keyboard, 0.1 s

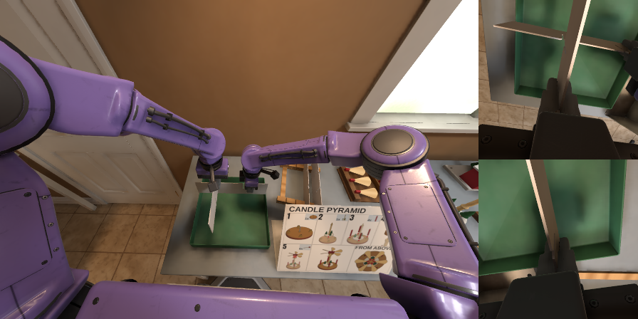R 47 617 347, 0 100 -1, 3 1 100, 6. L -83 504 301, 0 100 0, 100 0 -2, 6. Base. Camera 744, 0 77 64, 100 0 0

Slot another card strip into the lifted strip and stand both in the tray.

R> f9 x6 L> f9 x6
